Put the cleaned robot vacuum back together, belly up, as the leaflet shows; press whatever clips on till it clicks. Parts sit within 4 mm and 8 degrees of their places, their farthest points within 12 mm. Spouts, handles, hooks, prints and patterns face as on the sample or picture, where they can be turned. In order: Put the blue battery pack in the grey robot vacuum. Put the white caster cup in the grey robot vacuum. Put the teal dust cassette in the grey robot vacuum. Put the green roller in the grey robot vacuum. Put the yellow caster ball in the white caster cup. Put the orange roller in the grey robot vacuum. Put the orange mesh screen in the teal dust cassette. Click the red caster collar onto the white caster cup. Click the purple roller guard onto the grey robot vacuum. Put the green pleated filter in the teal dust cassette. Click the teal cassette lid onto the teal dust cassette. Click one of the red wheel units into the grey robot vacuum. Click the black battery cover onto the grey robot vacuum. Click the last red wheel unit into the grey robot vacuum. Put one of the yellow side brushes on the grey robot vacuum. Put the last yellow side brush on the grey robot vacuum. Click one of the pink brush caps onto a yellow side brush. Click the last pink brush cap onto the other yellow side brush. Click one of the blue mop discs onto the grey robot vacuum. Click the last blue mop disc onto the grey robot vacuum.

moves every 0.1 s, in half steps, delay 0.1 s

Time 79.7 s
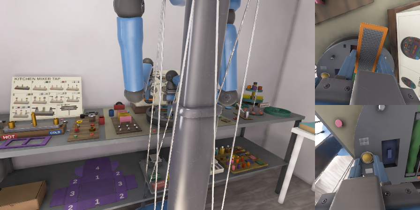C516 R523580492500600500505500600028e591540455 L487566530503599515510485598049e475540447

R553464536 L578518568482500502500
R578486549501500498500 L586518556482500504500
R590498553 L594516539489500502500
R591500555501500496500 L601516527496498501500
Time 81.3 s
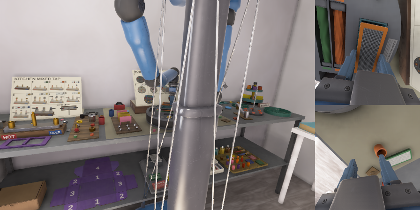C516 R598574533501600507505493600051e572542456 L530580548500600500509500600049e495525476

R605500526499500496500
R606500524
R605500522497500497500
R605500522494500498500
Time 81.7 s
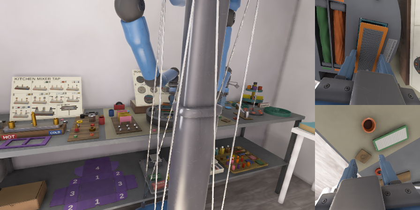C516 R621574538503600506505494600051e577542470 L530580548500600500509500600049e495525476

R605500522493500502500
R605502522494500504500
R599514520495500502500
R589534518497500501500
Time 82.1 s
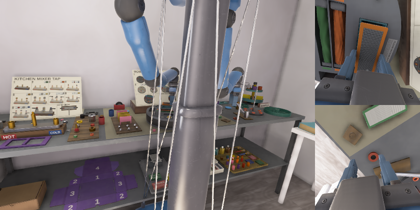C516 R643575543501600501505499600051e590539483 L530580548500600500509500600049e495525476

R559564512
R530586506
R508584503
R500568500
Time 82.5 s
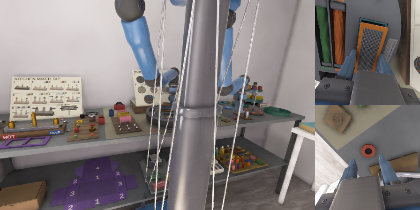C516 R654592545500600500505500600051e598536488 L530580548500600500509500600049e495525476

R498540499
hold
hold
hold
L500512500
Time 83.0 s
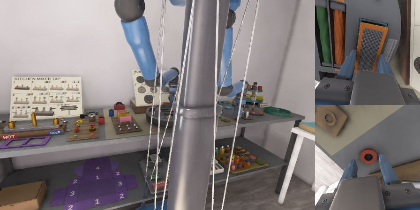C516 R654597545500600500505500600051e598536488 L530580548500600500509500600049e495525476

L500526500501500503500
L500526500
L501522498
hold
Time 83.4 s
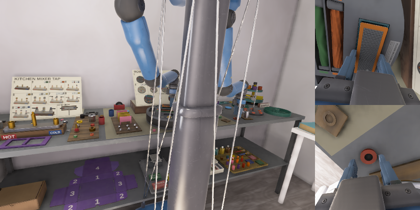C516 R654597545501600500505500600051e598536488 L530585548499600500509500600049e496525476

L498504499
hold
hold
L500498500500500500510
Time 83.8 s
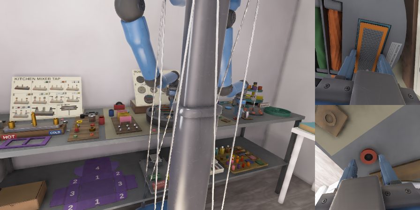C516 R654597545501600500505500600051e598536488 L530586548499600500509500600049e496525476

L500500500500500500507
hold
hold
hold
hold
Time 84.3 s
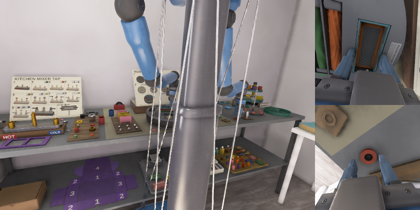C516 R654597545501600500505500600051e598536488 L530586548499600500509500600056e496525476

hold
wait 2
R499512504497500501500
R498526506
R499528504
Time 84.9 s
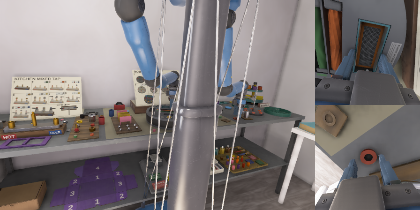C516 R654598545500600500505500600051e598536489 L530586548499600500509500600056e496525476

R499524502
R500514500
hold
hold
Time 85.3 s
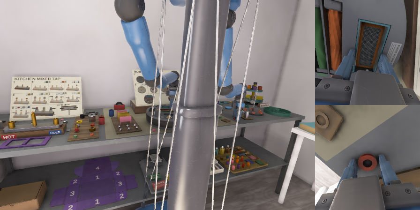C516 R654603546500600499505501600051e599535489 L530586548499600500509500600056e496525476

R500498500500500500479
hold
hold
R500500500
hold
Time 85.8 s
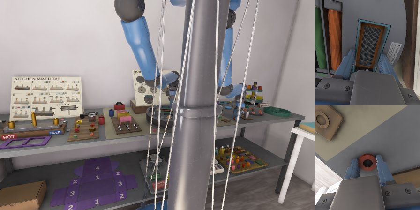C516 R654603546500600499505501600040e599535489 L530586548499600500509500600056e496525476

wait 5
R502500501
hold
hold
hold
R500466500 L494468498500504500468
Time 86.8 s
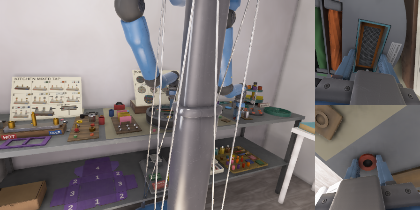C516 R654603546500600499505501600040e599535490 L530586548499600500509500600056e496525476

R500432500 L486440493500508500500
R498406499 L455444476500510500500
R493398495 L423466458498514499500
R467406491500500500500 L407486452498516499500
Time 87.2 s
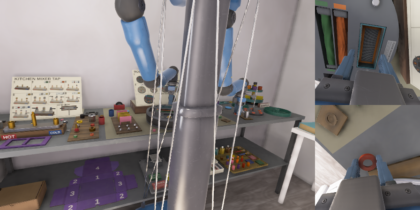C516 R654591546500600499505501600040e598535489 L525577546499600501514500599056e493528473

R439426487503500499500 L401498450500518500500
R413458482505500498500 L401502450500518500500
R399486479506500496500 L401500450500516500500
R393498477505500498500 L403500451504516501500
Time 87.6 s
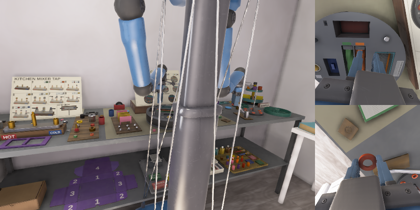C516 R643575544502600502505498600040e591538484 L505575536500600501527499596024e482536461

R393500477504500499500 L403502451506516502500
R392502477504500499500 L404502454506516502500
R392502477504500501500 L404500454504518501500
R392502477503500503500 L402500453503518503500
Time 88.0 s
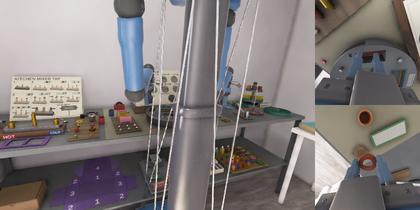C516 R616574538504600506505494600040e576542467 L481575524500600505540495592024e473541444

R394502476 L402500453501516504500
R394502471501500504500 L402502453501516504500
R395500467 L404502454501516504500
R396500464498500506500 L405500452501516504500
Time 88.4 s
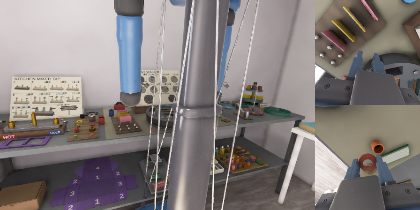C516 R593575532503600507505493600040e572542453 L459575513499600507551495586024e471542434

R398502458 L403500449499516504500
R400502452496500505500 L403500449498516506500
R402502448496500505500 L404500447498516506500
R403502445496500505500 L407500444498516506500
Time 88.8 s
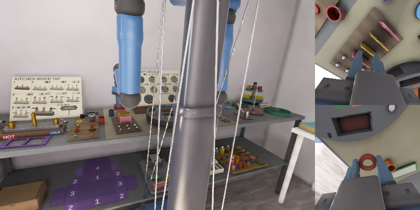C516 R574575524501600506505494600040e574540445 L441575504498600507560496580024e472542430

R404500441497498503500 L409502440497516503500
R406500442495498502500 L409502438497516503500
R406502442 L412500437496516505500
R406502442499500504500 L413500433496516505500
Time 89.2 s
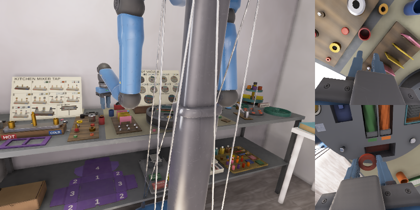C516 R553575512500600504504496600040e585538440 L421575491497600506570498571024e472542429

R404502441 L414500432497516503500
R404502441498500506500 L414500432495516502500
R409504445 L414500432495516502500
R430520457496500499500 L414502432495516502500
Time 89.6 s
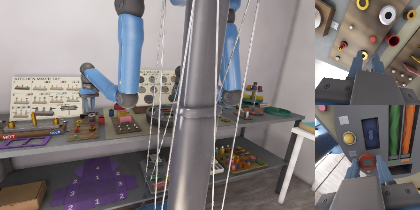C516 R533575499498600504505496600040e593539449 L402575476495600504578501562024e468542431

R457534472494500494500 L414502432496518501500
R479524486 L414500432496518499500
R493508495 L414498432496516499500
L414498430495516496500
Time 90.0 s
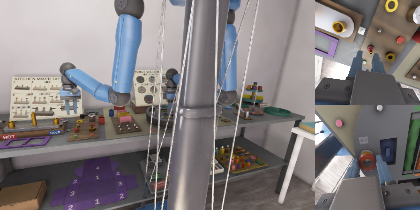C516 R522580492500600501504499600040e591540455 L382576459496600502587502550024e455540434

L416500430495516496500
L416500432497516497500
L414500432499516497500
L414498432499516497500
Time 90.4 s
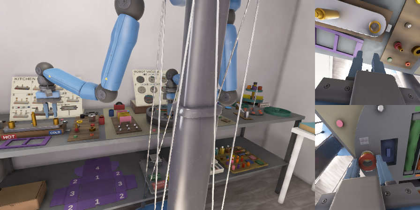C516 R522580492500600501504499600040e591540455 L366576445499600500592500540024e443537433

L418498433498516499500
L429498443499514502500
L445498457499510502500
L470498477499506502500
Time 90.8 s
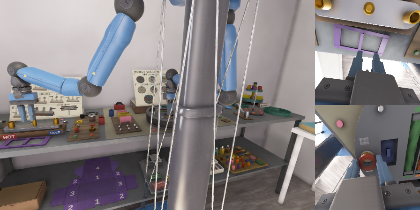C516 R522580492500600501504499600040e591540455 L349576431501600500596499529024e427530429

hold
hold
hold
hold
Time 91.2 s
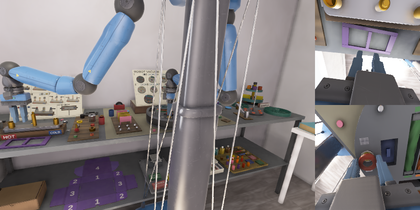C516 R522580492500600501504499600040e591540455 L345576428500600500596500527024e424528428

hold
R500512500498500499500
R500524500
R500526500
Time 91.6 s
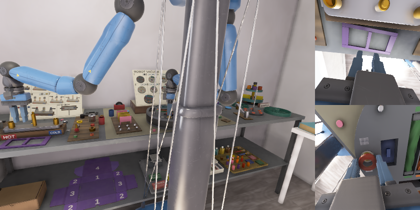C516 R522581492500600500504500600040e591540455 L345576428500600500596500527024e424528428

R502524501
R500514500
hold
hold
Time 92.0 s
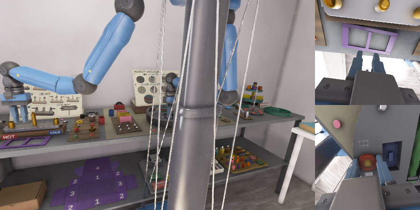C516 R522585492500600500504500600040e591540455 L345576428500600500596500527024e424528428

R500514500
R500522500
R500522500
R500520500
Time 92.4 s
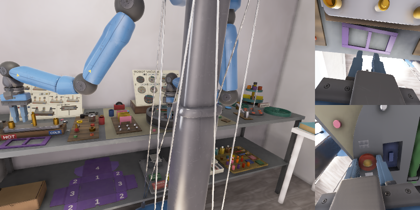C516 R522586492500600500504500600040e591540455 L345575428500600500596500527024e424528428

R500508500
R500496500
R500494500
hold
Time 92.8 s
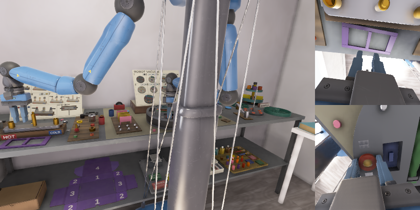C516 R522586492500600500504500600040e591540455 L345576428500600500596500527024e424529428

hold
hold
R500496500500502500510
R500500500500502500507
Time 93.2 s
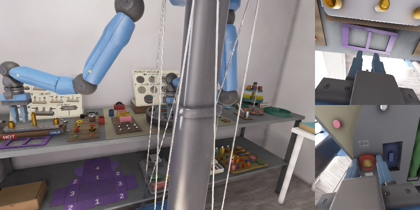C516 R522586492500600500504500600040e591540455 L345575428500600500596500527024e424528428

hold
hold
hold
hold
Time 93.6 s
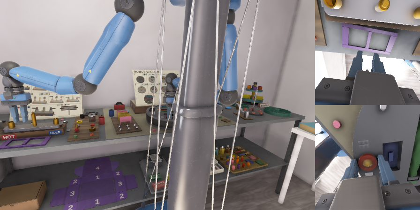C516 R522586492500600500505500600047e591540455 L345576428500600500596500527024e424528428

hold
R500480500500500500513 L500526500
R506458502500502500500 L502554501
R524452517501514503500 L504572501
R548456534502526505500 L501576503
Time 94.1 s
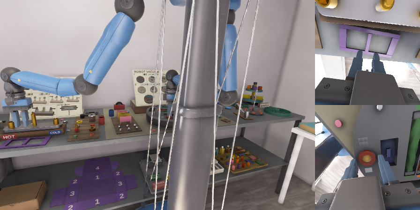C516 R523580493500600500507500600055e591540455 L345583428500600500596500527024e425529428

R572474549503530503500 L502566501
R586492558502532501500 L502548501
R591500562501534498500 L500524500
R591500562501534498500 L500506500
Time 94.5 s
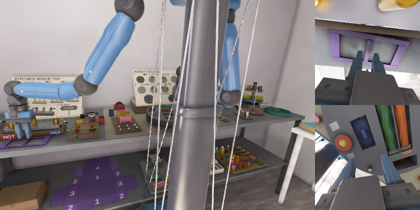C516 R541575506498600501533499594060e590539444 L345597429500600500596500527024e425529429

R591500562501534496500
R590502563503534497500
R590502563503532499500
R592500564504532499500
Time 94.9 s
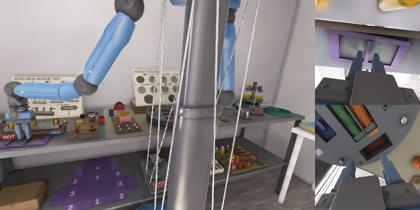C516 R561575519498600503556499583060e579540443 L345597429500600500596500527024e425529429

R594500565505534498500
R594502565503534497500
R592500564503534497500
R592500564503534497500
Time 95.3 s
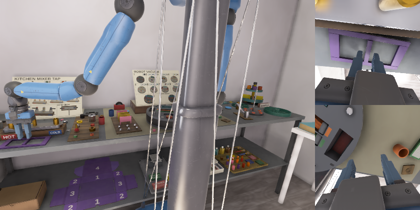C516 R581575533500600505575497566060e573542454 L345597429500600500596500527024e425529428

R593500562503534497500 L500500500
R593500562501534498500
R593500562498534499500
R591502562498532499500
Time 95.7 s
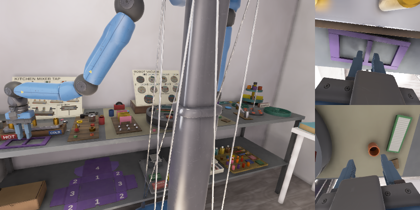C516 R601575546501600505589496545060e576542471 L345597429500600500596500527024e425529429

R587510560493532502500
R577524552490532503500
R556554539493528502500
R533582522498522499500
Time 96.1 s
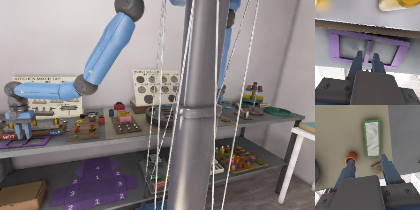C516 R617582557500600499597500523060e584539486 L345597429500600500596500527024e425529429

R512584508
R504568501503504499500
R500538500
R498512499
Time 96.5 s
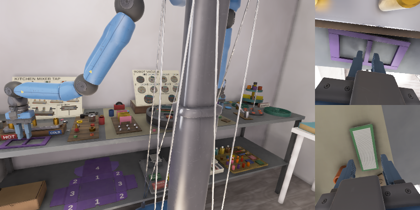C516 R619596558500600500598500518060e584539486 L345597429500600500596500527024e425529429

hold
hold
R499514504500498500500 L501514503
R500526506 L501526503
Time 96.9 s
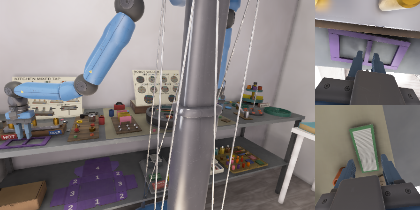C516 R619597558500600500598500518060e584539486 L345598429500600500596500527024e425529429

R500528506 L501528503
R499524502 L500524500
R500514500 L500514500
hold
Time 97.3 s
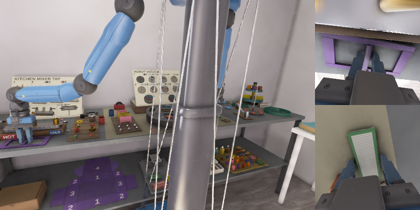C516 R618602559500600500598500519060e585539486 L346603429500600500596500527024e424528429

hold
R500500500500500500484 L501500498500500500476
R500500500
L500500500
hold
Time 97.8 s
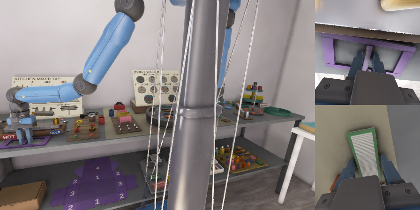C516 R619602559500600500598500519060e585539487 L346603429500600500596500527024e424528429

hold
hold
hold
R500500500500500500493
R500500500500500500504
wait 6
R500468500 L500468500
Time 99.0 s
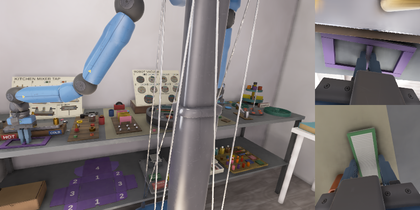C516 R618602559500600500598500519049e585539487 L346603429500600500596500527011e424528429

R500432500 L500434500
R501410498 L500410500
R498404499500496500500 L507402498
R484410498503486499500 L526408499501504498500
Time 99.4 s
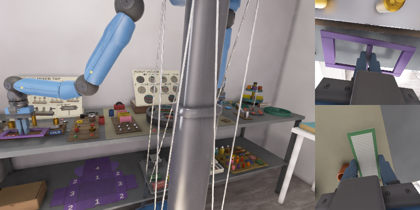C516 R618587559501600500598499519049e585539486 L346588429500600500596501527011e426529429

R465426496505474498500 L549422500501510498500
R441454494505468498500 L576452501500514500500
R422478494505466498500 L596482504501514503500
R410494490504464499500 L603498515501512504500
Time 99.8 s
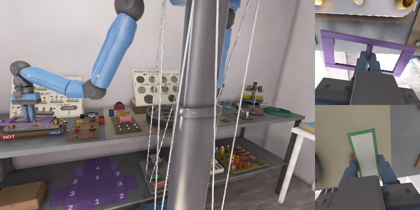C516 R609574558502600504593496538049e582540485 L358574429499600500598501519011e434534429

R408498489504464499500 L600500529500512506500
R406500490502464501500 L593502543500514506500
R406500490502464501500 L586502556502514505500
R407502488502466501500 L581502565503512503500
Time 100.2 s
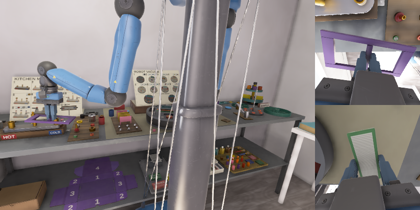C516 R586573555502600508577494564049e576542476 L381574438493600501599507509011e460542430

R407500488502466501500 L579500570502512501500
R406500490499464502500 L579500570502514501500
R406500490499464502500 L579500570503514499500
R405500488500464500500 L579500570503512499500
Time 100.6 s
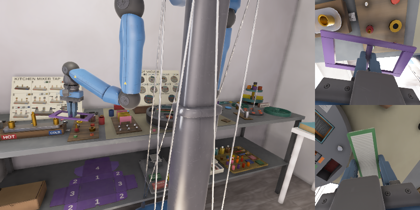C516 R568573553500600508560494580049e574542474 L397574451492600502600508500011e472542429

R407500488500464500500 L575502569503512499500
R407500488499464502500 L564502559503510497500
R405500488499464502500 L550500545503508497500
R407502488498466499500 L527502526
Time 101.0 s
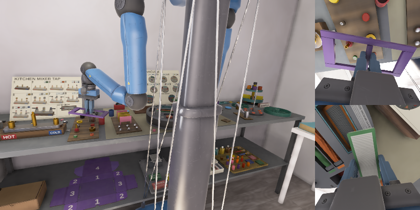C516 R547573550498600508536493593049e571542474 L412574465493600504599507493011e480542424

R412508490496466499500 L507502509
R436524490491470497500
R464536494489476496500 L500500500
R487528495492488497500
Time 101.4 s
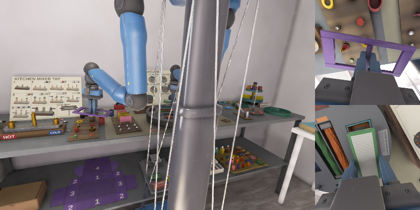C516 R531577548499600502512498599049e567541478 L414574467494600505599507491011e481542423

R498510499496496499500
hold
hold
R498514499502502501500
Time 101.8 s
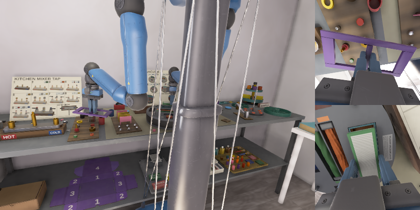C516 R530579548500600500509500600049e566541480 L414574467494600505599507491011e481542423

R497530501
R499532502
R500524500
hold
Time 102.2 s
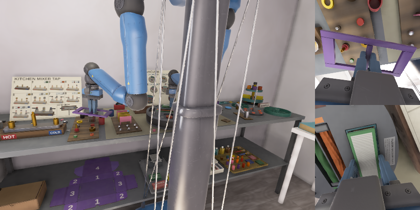C516 R530586548500600500509500600049e567541478 L414574467494600505599507491011e481542423

R500504500
R500500500
hold
R500500500500500500510
R500500500500500500507
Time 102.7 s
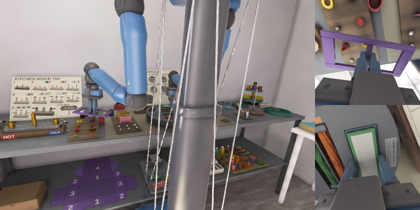C516 R530586548500600501509499600049e567541478 L414574467494600505599507491011e481542423

hold
hold
R500500500
hold
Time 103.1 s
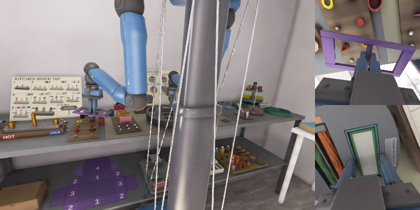C516 R530586548500600501509499600056e567541478 L414574467494600505599507491011e481542423

hold
hold
R500476500500500500468
R500454500
R500448500503500503500
